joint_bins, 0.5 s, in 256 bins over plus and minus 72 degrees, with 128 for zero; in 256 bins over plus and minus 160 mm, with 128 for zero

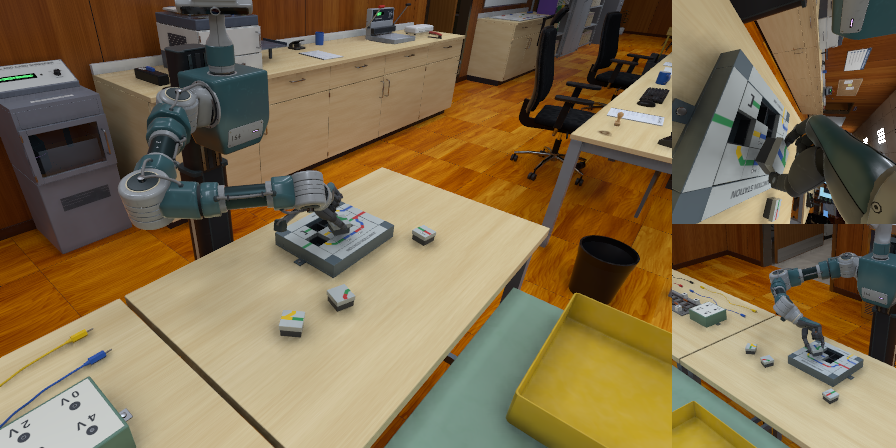R joints 71 48 -74 98 126 -69 -125, 492 -30 944, 33 57 -75, -86 51 0, 26, tips 15 18 125, 15 75 126, 6 45 63, -10 43 56, -22 42 51. Torso joints 663. Base. Camera 1042 -793 1515, -50 69 -53, 79 61 4

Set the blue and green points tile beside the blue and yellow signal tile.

131 110 124 116 132 107 109 30 127 126 128 127 130 128 128 128 128 128 128 128 128 128 128 128 128 128 128
